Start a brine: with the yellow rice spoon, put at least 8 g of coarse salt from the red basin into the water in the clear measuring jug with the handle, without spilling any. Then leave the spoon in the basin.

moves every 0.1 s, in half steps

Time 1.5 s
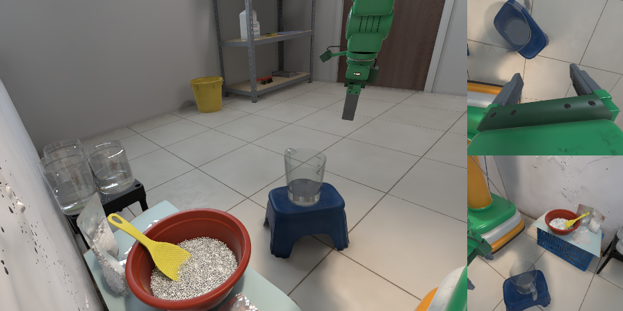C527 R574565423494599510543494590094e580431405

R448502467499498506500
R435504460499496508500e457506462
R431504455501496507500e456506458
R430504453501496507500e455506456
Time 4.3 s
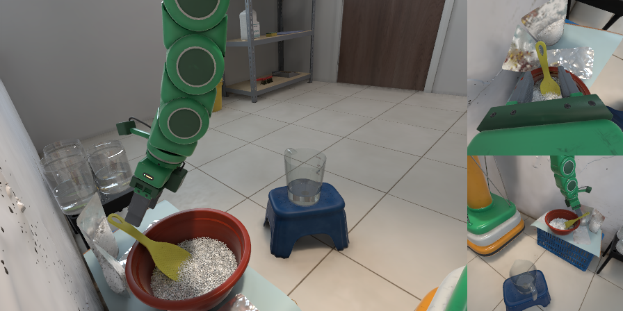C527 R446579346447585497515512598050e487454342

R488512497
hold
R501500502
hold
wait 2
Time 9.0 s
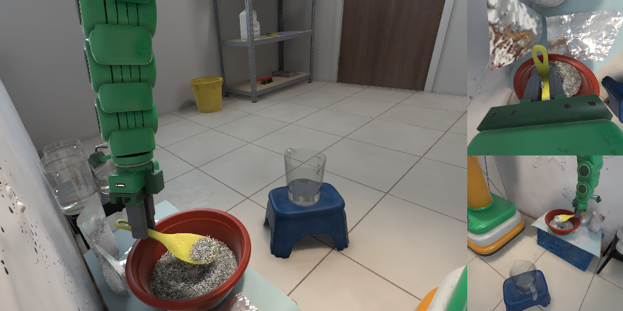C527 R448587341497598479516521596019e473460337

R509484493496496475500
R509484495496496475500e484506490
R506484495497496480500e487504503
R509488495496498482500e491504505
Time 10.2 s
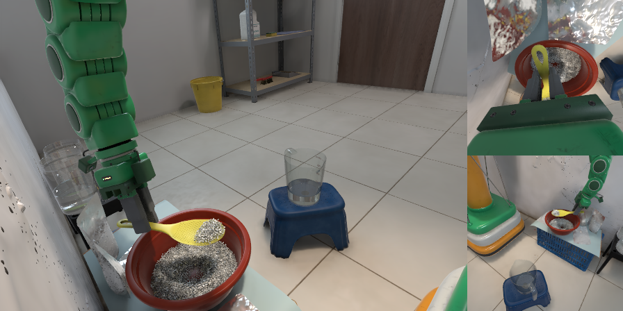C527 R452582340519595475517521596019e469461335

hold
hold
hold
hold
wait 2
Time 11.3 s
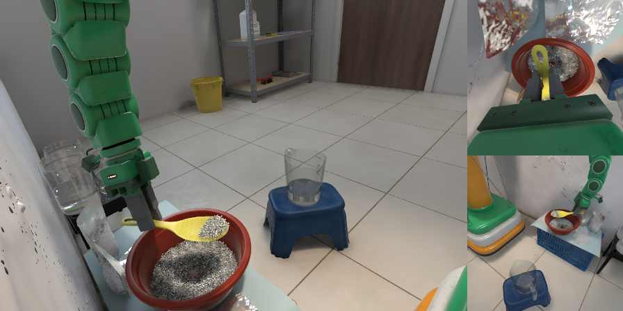C527 R454582342521595476514521597019e469461336

R536498530500488497500
R543498535500486497500
R548498538500484497500
R551496541502484496500
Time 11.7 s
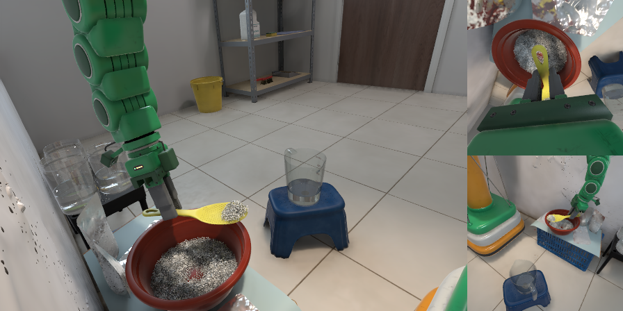C527 R464582350524595479504521598019e473460341

R549496543502484496500
R550498544500482497500
R553500545500482497500
R553500545502484496500
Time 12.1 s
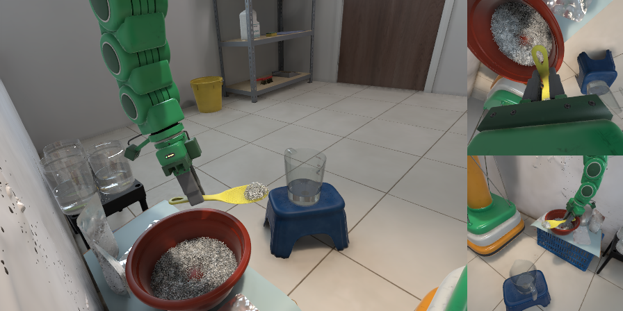C527 R475582359529594483492520598019e477458347

R550500544502484496500
R552502546500482497500
R551504549500482497500
R551504549502484499500
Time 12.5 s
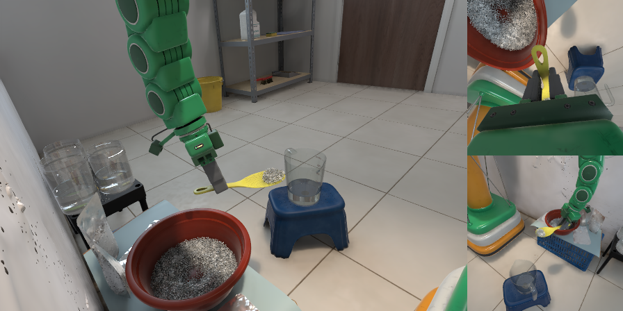C527 R487583369532594487480520596019e482459353

R550504550502484499500
R549504553502484499500
R549506553502484499500
R548508551502484499500
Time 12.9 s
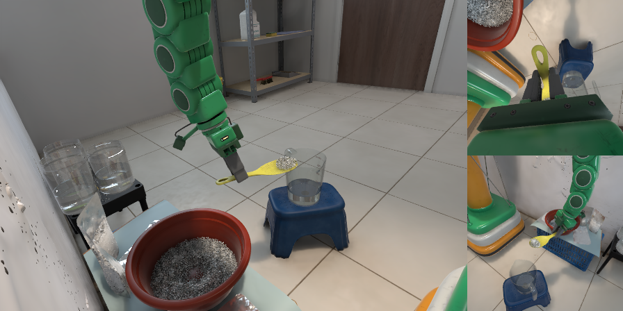C527 R498584381534594491468520593019e488460359

R549508553502484499500e532502544
R549508553503484500500e536500548
R547508550503486500500e534504540
R544508546502486499500e531508529
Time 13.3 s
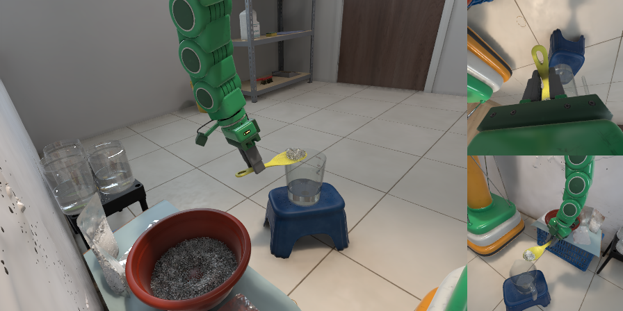C527 R508586392535594497457519588019e495461369

R539506540500488500500e527508524
R532504534500490500500
R522502521502492499500
R514500514
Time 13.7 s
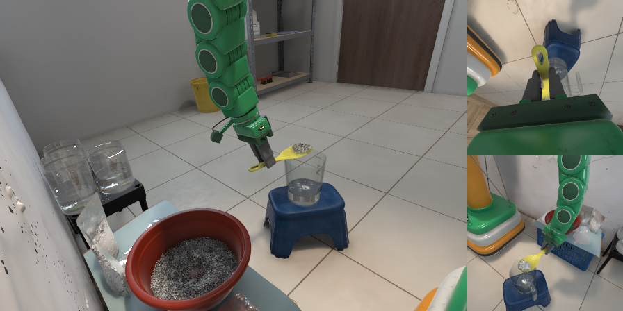C527 R515588399535594500450519585019e500462373

R508500507
hold
hold
hold
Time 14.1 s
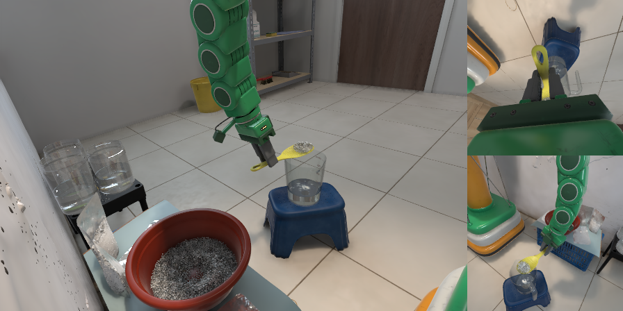C527 R516588400535594500450519585019e501463373

hold
hold
R499498498498500504500
R499496498495500507500
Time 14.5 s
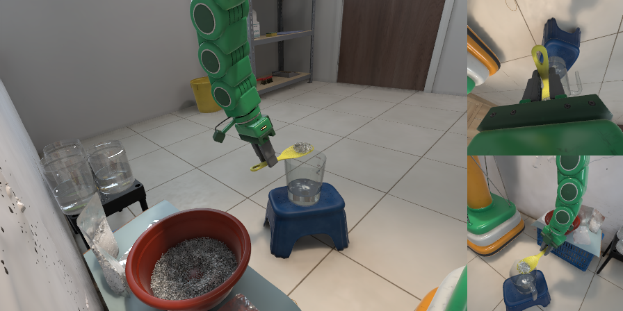C527 R516588400534594500450518584019e501462374

R499492498493500511500
R497490500491500517500
R500486500487500523500
R504484499484500525500
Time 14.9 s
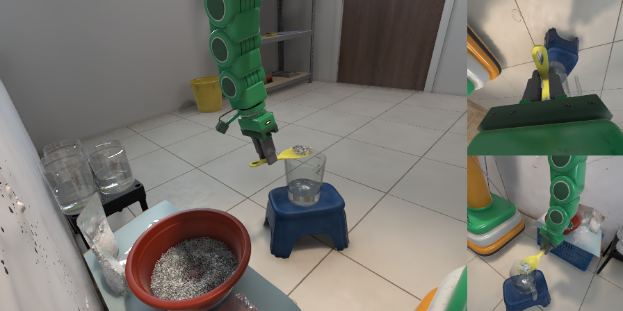C527 R516585399523597494447518583019e508456382

R506482501482500529500e571468561
R505480506484500531500e574474558
R511482504482502529500e579482555
R512482503481500531500e582490555
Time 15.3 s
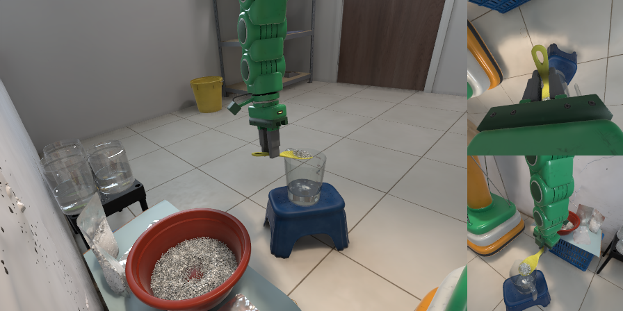C527 R517582400502598482444516581019e523450394

R512480506481500531500e585494553
R512480508482500529500
R514480512484500528500
R517480512483500526500
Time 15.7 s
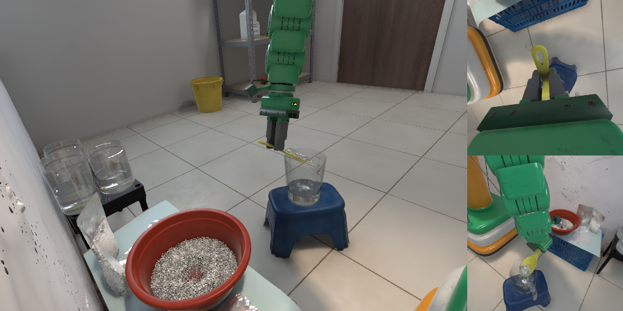C527 R520577401481593470440514579019e540449404

R517480512484500525500e580512536
R517480509484500525500e576514532
R517482509487502523500
R517486509489502519500
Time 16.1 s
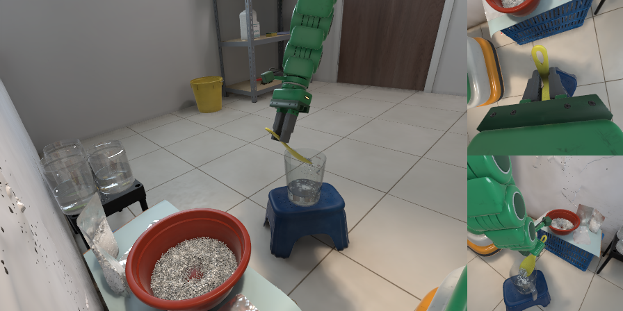C527 R523573403465585460438511578019e555451410

R515490509491500515500
R508494504495500509500
R503498500498500504500
R500498500
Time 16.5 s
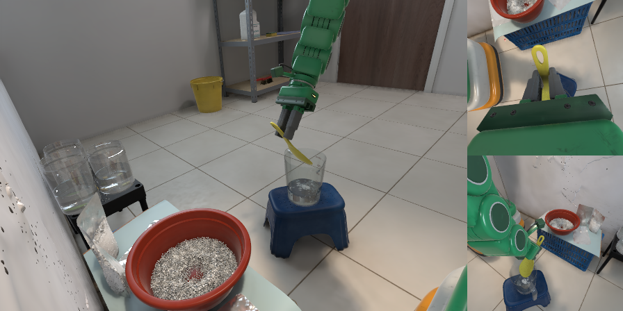C527 R525571405459580457438510578019e561454412

hold
hold
hold
hold
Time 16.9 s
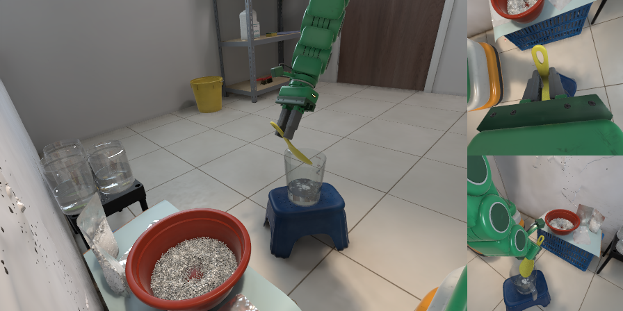C527 R525571405459580457438510578019e561454412

hold
R498490497500500497500
R493478495503500495500
R487462493507500487500
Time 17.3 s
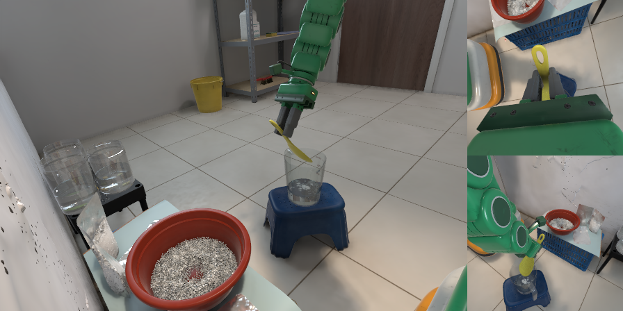C527 R524569404460581458438510578019e560450411

R477452487511502481500
R454454470512510483500
R432468457513518487500
R425482450513522490500
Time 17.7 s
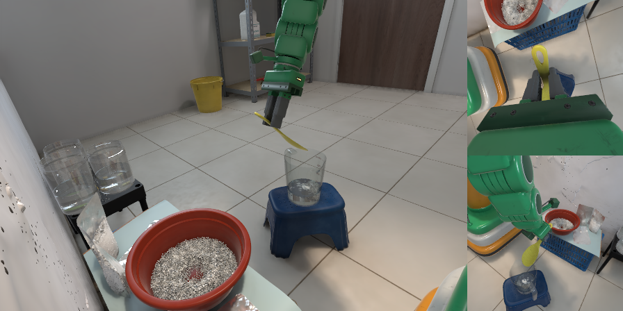C527 R515560398467589469446509583019e546434406

R424496446511526494500
R428500455510524497500
R438502457509522495500
R439502459508520497500e436494448
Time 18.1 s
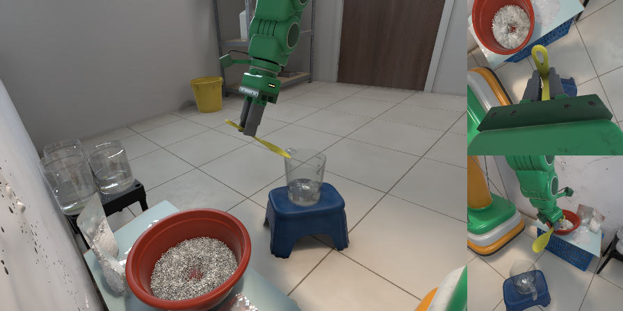C527 R499560388465592482462504592019e531431394

R433504454508522497500e428496442
R428506448508524497500e421500432
R428506448508524497500e423500428
R434504455505522496500e434502433
